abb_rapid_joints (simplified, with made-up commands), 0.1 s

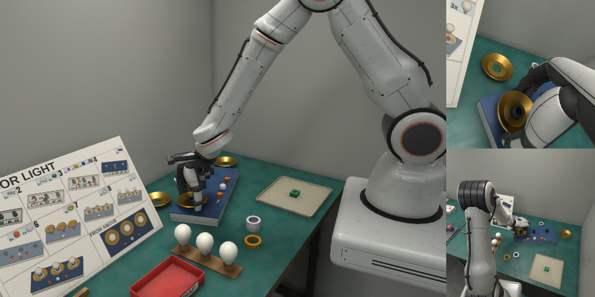R joints -7 31 120 -95 32 119, 630 -18 55, 2 -2 -100, 76 -65 3, 89, tips 22 11 177, 34 121 178, 9 122 178, -14 58 85, -30 58 77. Torso joints 576. Base. Camera 151 775 594, 39 -84 -37, -91 -41 -1
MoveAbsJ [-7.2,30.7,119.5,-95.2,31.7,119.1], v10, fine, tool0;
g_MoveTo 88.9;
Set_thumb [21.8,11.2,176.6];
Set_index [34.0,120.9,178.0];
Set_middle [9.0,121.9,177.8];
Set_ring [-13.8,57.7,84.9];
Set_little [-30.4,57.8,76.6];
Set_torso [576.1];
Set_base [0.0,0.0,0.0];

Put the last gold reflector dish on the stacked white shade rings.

MoveAbsJ [-7.1,29.7,119.7,-93.6,31.8,117.2], v80, fine, tool0;
g_MoveTo 74.2;
Set_thumb [21.8,16.6,176.6];
Set_index [33.8,118.7,178.0];
Set_middle [9.0,119.5,178.0];
Set_ring [-13.9,58.3,83.2];
Set_little [-29.9,58.1,75.6];
Set_base [-0.1,-0.1,0.0];
